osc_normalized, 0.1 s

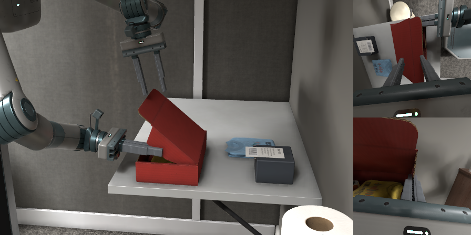R 554 -138 100, 99 -5 -10, -5 -100 -5, 2. L 520 -13 252, 23 -3 -97, -97 -4 -22, 48. Base. Camera 768 -1348 634, -13 94 -33, 99 13 0

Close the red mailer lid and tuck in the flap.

[0.000, 0.000, 0.000, 0.000, 0.000, 0.000, 0.94, 0.019, 0.010, -0.012, 0.009, 0.002, -0.018, 0.24, 0.000, 0.000, 0.000]
